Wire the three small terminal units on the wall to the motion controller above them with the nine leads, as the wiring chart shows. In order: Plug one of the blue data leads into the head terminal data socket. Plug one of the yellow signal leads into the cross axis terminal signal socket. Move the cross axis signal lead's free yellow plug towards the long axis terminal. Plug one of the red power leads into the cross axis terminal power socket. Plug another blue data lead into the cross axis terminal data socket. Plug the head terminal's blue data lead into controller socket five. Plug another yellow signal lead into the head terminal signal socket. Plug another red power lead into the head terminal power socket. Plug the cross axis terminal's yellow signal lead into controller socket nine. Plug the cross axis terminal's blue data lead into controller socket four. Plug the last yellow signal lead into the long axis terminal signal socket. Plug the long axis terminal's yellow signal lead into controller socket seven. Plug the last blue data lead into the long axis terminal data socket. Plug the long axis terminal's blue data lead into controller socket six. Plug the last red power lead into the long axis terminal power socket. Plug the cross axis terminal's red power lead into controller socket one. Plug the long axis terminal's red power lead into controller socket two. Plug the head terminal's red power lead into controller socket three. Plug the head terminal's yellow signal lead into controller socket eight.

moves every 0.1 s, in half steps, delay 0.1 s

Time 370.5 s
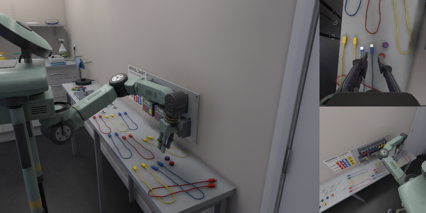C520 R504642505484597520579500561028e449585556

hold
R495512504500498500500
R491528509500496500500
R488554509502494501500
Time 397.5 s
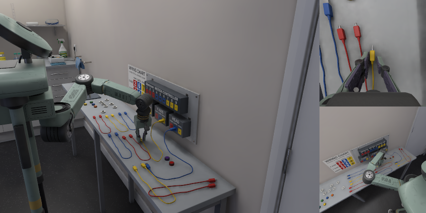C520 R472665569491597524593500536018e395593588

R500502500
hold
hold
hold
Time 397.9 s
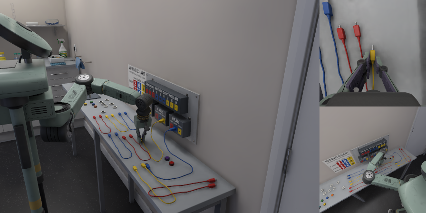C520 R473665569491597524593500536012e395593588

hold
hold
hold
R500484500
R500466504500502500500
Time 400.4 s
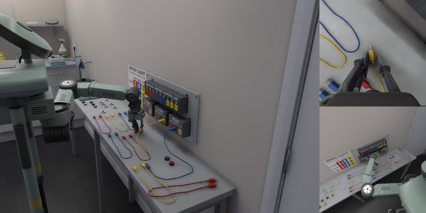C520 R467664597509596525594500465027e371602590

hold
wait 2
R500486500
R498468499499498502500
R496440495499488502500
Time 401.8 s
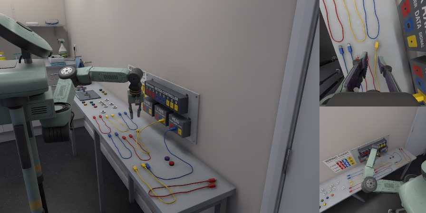C520 R462636588493597524596500529028e377582583

R482526467500474500500e502526513
R486526476499484502500
R490518485499490502500
R495508493
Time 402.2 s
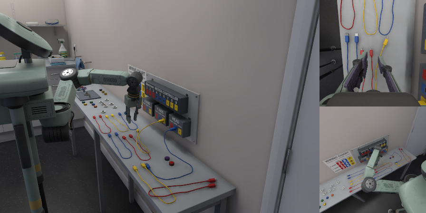C520 R458640581488597523588500548028e377585585

R499502497500498500500
hold
hold
hold
R500514500
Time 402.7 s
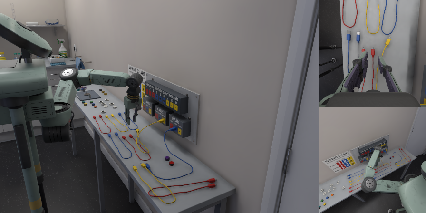C520 R458641580487597523587500550028e377585585

R502530501500498500500
R502554501
R502570501500498500500
R500572500
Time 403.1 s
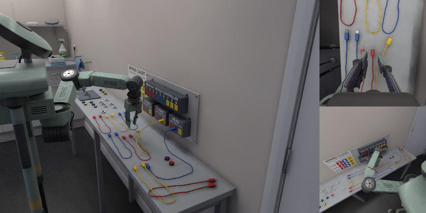C520 R458647580487597523586500550028e378587586

R500564500
R500554500
R500540500
R501528498
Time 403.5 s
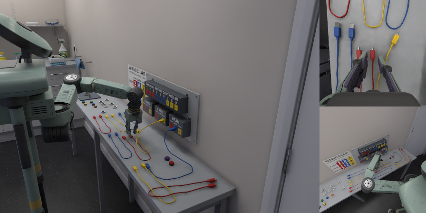C520 R458661580487597522586500551028e379593589

R501518498
hold
hold
hold
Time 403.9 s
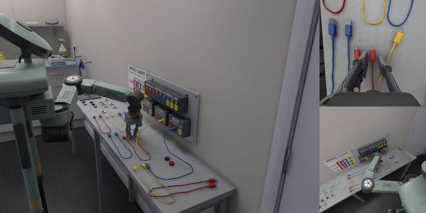C520 R458665580487597522586500551028e379595589

hold
hold
R499504502500500500472
hold
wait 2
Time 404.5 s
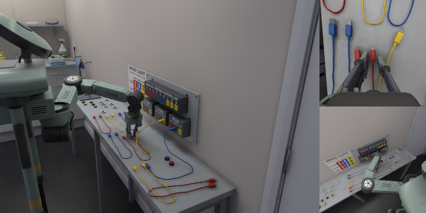C520 R458665580487597522586501551019e379595589

R502504501
hold
hold
hold
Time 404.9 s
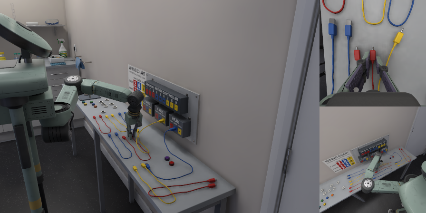C520 R458665580487597522586500551014e379595589

hold
hold
R500486500
R500464500501502498500
R501428498500516500500
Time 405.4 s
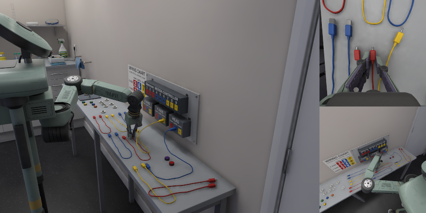C520 R458664580487597522586500551014e379595589

R502400497500532500500
R502388492500552500500
R501388489500568500500
R500402488501576503500
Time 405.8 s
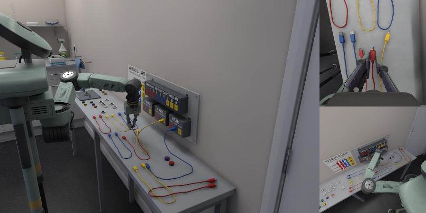C520 R458646579493597525595499531014e375588586

R501418489501578503500
R501438487500580500500
R501460487500578500500
R501482487500578500500
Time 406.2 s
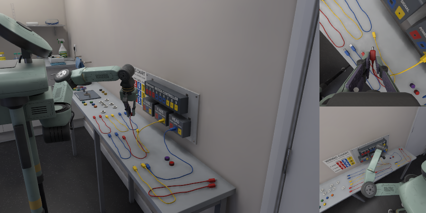C520 R459628576506597525597500476014e369587585

R510498487499578502500
R528518495500574500500e495528509
R548532504500570500500e513522510
R565538518500554500500e535528515
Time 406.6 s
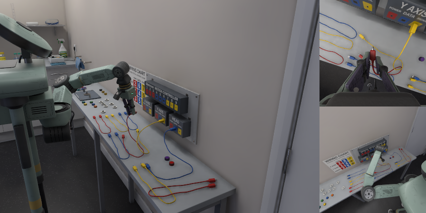C520 R461627574518597518571500429014e367595587

R574538528500532500500e553526516
R569528532e553514511
R557516530
R540506522501500498500
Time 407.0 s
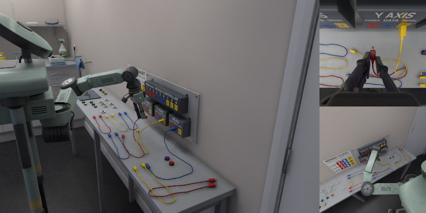C520 R475634579522597512549500413014e376599590

R527502517
R513500510
hold
R500500500
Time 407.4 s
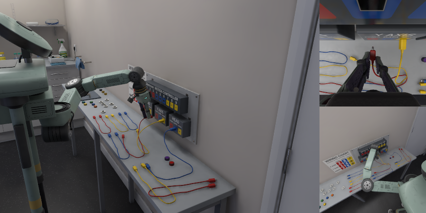C520 R481635583522597513549500413014e382600591

hold
hold
R509500505
R516500509500498500500
R519500511
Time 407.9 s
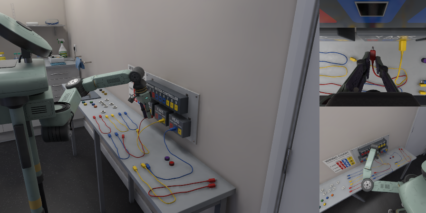C520 R482635583522597513549500413014e382600591

R516500509
R514498508501500498500
R510498506
R507500504
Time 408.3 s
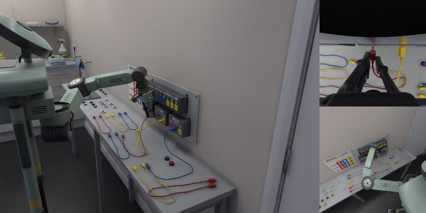C520 R485635585522597513550500413014e385600591

R507498504
hold
hold
hold
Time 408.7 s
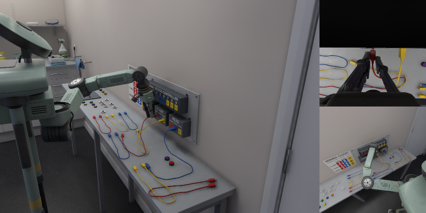C520 R485635585522597513550500413014e386599591

R510500506502500497500
R516500509503500495500
R516500509
R516500509
hold
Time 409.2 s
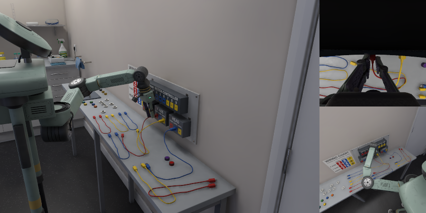C520 R486635586522597513550500413014e387600591

hold
hold
R502500501501500498500
R497500498
R497500498500500500500
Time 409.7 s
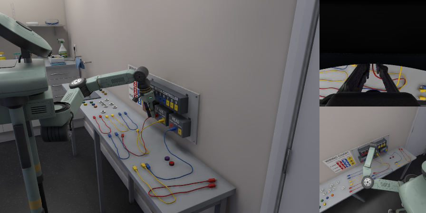C520 R487635586523596513550500413014e387600591

hold
hold
R497498498499500502514
hold
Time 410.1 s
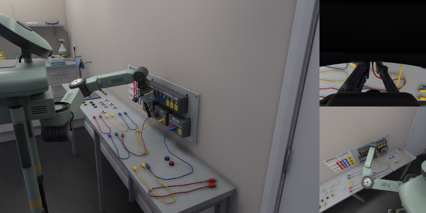C520 R487635586523596514550500413014e386600591

hold
hold
hold
hold
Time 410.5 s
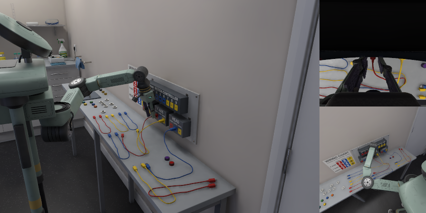C520 R486635586522597513550500413028e386599591

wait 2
R495484497
R486464492499500497500
R461442480503496495500
R433436469504490493500
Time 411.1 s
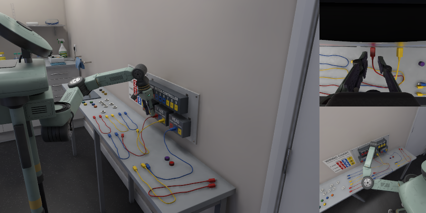C520 R484630585524596513550500413028e385598590

R403452469502468497500
R380476472500444500500
R382496482496428503500
R390504491495420504500
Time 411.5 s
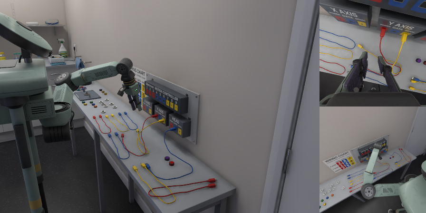C520 R464622579521595522572500430028e370592587

R409508502495418504500
R425510511496418503500
R441514520497420501500e474482481
R451522525497422501500e489502496
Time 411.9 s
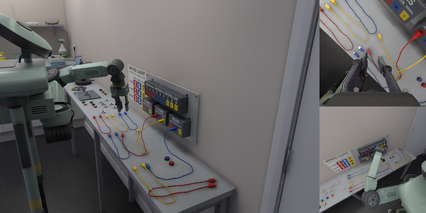C520 R446623579506596527598499480028e357585581

R460542526497430501500e493510501
R467558523499440502500e490510501
R476562514499458502500e490512501
R483558509499474502500e491514504
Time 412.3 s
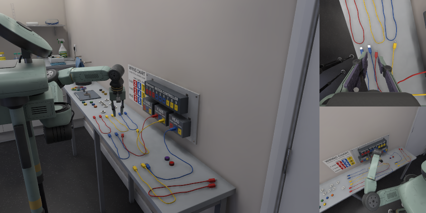C520 R438633584493596526596500527028e354586580

R490546506500486500500
R494530503500490500500
R497514501
R500504500
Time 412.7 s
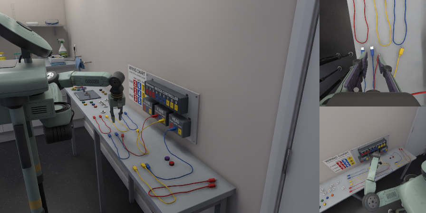C520 R436641585490596524593500537028e353589581

hold
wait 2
R500514500498496499493
R500530500498492499500
R500554500500490500500
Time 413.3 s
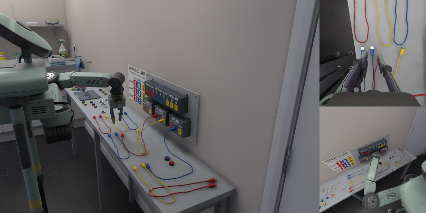C520 R436643585490597523592500539026e353589581

R500568500500492500500
R499572497
R499564497500498500500
R500550500
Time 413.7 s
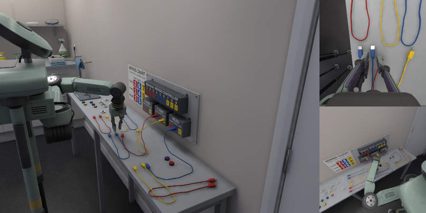C520 R436657585489597523590500543021e354594583

R500540500
R500528500
R500518500
hold
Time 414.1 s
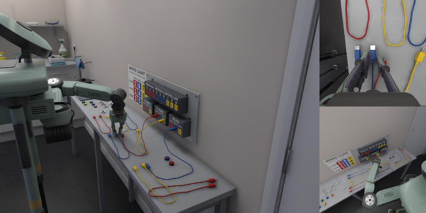C520 R436664585489597523590500543021e354598584

R500502500
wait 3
R500502500500500500479
hold
hold
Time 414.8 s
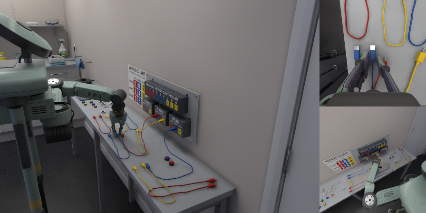C520 R436665585489597523590500543020e354598584

hold
hold
hold
hold
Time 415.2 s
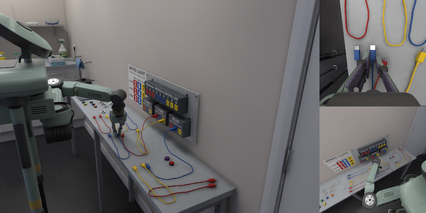C520 R436665585489597523590500543014e354598584

hold
hold
hold
R500484500
R500462500501502498500
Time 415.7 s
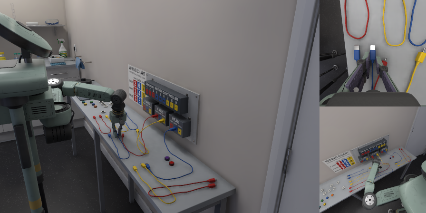C520 R436665585489597523590500543014e354598584

R499428497501508498500
R499398493500518500500
R503382483499538502500
R509382471499556502500
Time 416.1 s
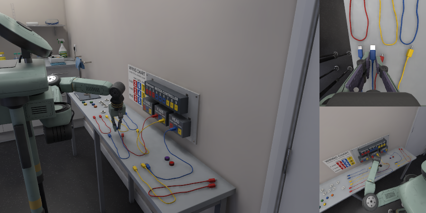C520 R436651585491597524593499538014e352593582

R522402457500568500500
R535424446500576500500
R547448444500578500500
R557464447499580502500
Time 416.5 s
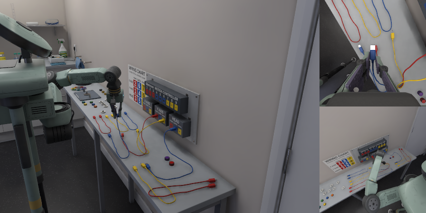C520 R440630576503597526600499493014e352589580

R570482457500580500500
R583498466500580500500
R598518481500576500500
R610534495500570500500
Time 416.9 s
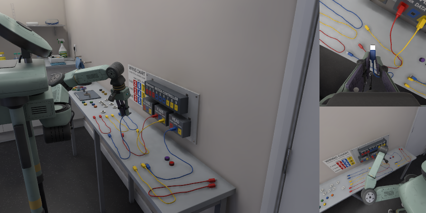C520 R454626567515597521580500440014e364593586

R604540510501552498500
R593536522502534497500
R574524528500516496500
R557514530
